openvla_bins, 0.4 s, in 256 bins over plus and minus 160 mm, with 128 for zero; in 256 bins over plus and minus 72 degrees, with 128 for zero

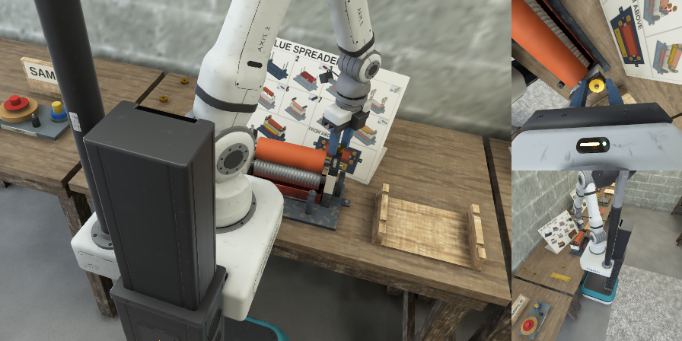R 203 -60 1033, -6 74 67, 78 -39 49, 34. Base. Camera 794, 6 -74 -67

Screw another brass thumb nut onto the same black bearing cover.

124 104 115 128 126 126 112 128 128 128
